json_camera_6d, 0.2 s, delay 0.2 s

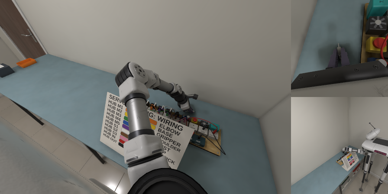R 318 94 791, 63 59 50, -12 71 -70, 11. Base. Camera 643, 0 -71 -71
{"arm": {"position": [0.318, 0.094, 0.791], "rotation": [0.766, -0.382, -0.517, -0.116, 0.709, -0.696], "gripper": 0.011}, "base": [0.000, 0.000, 0.000]}

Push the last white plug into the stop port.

{"arm": {"position": [0.320, 0.090, 0.787], "rotation": [0.786, -0.368, -0.497, -0.108, 0.710, -0.696], "gripper": 0.000}, "base": [0.000, 0.000, 0.000]}
